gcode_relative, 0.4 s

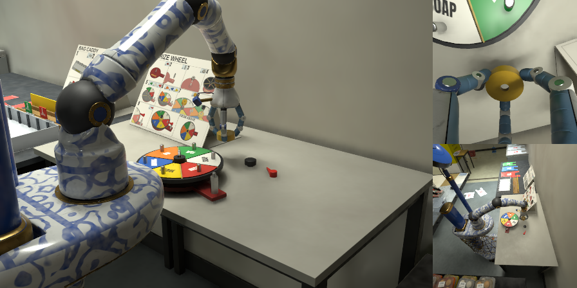R 608 128 90, 1 0 -100, 81 58 1, 48, tips 0 -31 146, 28 17 146, -28 16 146. Base. Camera -428 -812 576, 68 64 -35, 68 -73 -2

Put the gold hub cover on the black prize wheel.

G91 G1 X-89.7 Y6.9 Z31.2 A0.4 B0.0 C-8.5 S33.8
